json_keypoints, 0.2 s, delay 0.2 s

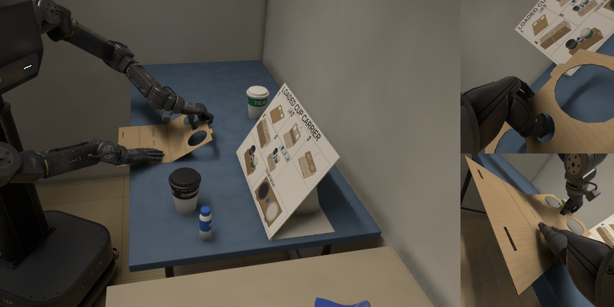R 440 119 730, 10 22 -97, 41 88 24, 25, tips 47 87 63, 22 121 81, 4 129 86, -15 122 82, -33 101 74. L 589 336 817, 37 22 -90, -82 -37 -42, 14, tips 14 -19 90, 15 -54 91, 6 -37 55, -8 -35 49, -18 -35 44. Base. Camera 1060 -785 1550, -26 78 -57, 94 34 4
{"right": {"points": [427.5, 92.8, 846.7, 430.6, 98.8, 724.7, 449.1, 138.6, 735.6], "thumb": [46.9, 87.0, 62.6], "index": [22.4, 120.7, 81.2], "middle": [3.8, 128.9, 85.6], "ring": [-15.0, 122.1, 81.9], "little": [-33.2, 101.0, 74.4]}, "left": {"points": [545.4, 310.2, 925.2, 575.4, 329.8, 809.4, 603.6, 342.6, 824.0], "thumb": [14.1, -18.5, 90.4], "index": [14.6, -54.2, 91.4], "middle": [5.6, -36.7, 55.3], "ring": [-8.3, -35.0, 49.1], "little": [-18.2, -34.6, 44.4]}, "base": [0.0, 0.0, 0.000]}

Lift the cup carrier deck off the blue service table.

{"right": {"points": [430.0, 95.5, 843.3, 434.0, 104.9, 722.8, 446.6, 131.5, 729.0], "index": [22.5, 120.9, 81.2], "middle": [2.5, 117.7, 95.7], "ring": [-15.1, 121.1, 82.2], "little": [-33.4, 101.9, 72.4]}, "left": {"points": [529.3, 307.8, 957.1, 531.4, 312.7, 831.8, 596.8, 335.6, 855.1], "thumb": [12.0, 7.7, 104.1], "index": [12.3, -81.2, 105.5], "middle": [5.6, -36.9, 62.4], "ring": [-8.3, -33.8, 54.5], "little": [-17.9, -33.7, 48.9]}, "base": [0.0, 0.2, 0.000]}
